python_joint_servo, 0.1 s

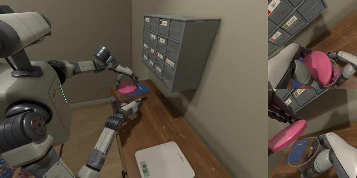R joints 13 19 -44 117 -158 35 -104, 398 121 120, 2 94 -34, 100 1 7, 87, tips 16 -7 125, 21 97 125, 4 94 125, -13 90 121, -27 91 109. L joints 68 42 -45 134 55 -116 69, 399 132 221, 3 1 -100, -100 -6 -3, 96, tips 15 16 122, 21 -106 124, 4 -107 125, -13 -103 122, -28 -100 105. Torso joints 537. Camera 272 -451 592, 23 80 -55, 96 -28 0
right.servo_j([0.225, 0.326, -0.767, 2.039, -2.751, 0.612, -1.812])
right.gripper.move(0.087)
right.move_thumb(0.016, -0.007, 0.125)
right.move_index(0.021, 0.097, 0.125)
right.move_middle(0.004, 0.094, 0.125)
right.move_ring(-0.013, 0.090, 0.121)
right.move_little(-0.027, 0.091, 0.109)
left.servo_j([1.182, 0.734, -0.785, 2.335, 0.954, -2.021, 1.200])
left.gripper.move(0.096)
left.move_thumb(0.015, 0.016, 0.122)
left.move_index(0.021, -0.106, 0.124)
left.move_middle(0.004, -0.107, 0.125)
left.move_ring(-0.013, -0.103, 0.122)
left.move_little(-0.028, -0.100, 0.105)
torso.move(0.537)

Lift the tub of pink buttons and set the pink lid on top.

right.servo_j([0.217, 0.307, -0.755, 2.041, -2.753, 0.626, -1.828])
right.gripper.move(0.072)
right.move_thumb(0.016, 0.028, 0.127)
right.move_index(0.020, 0.076, 0.126)
right.move_middle(0.004, 0.082, 0.125)
right.move_ring(-0.013, 0.086, 0.121)
left.servo_j([1.197, 0.744, -0.801, 2.341, 0.970, -2.016, 1.222])
left.gripper.move(0.093)
left.move_thumb(0.015, 0.004, 0.126)
left.move_index(0.020, -0.098, 0.127)
left.move_middle(0.004, -0.105, 0.124)
left.move_ring(-0.012, -0.102, 0.122)
left.move_little(-0.028, -0.102, 0.103)
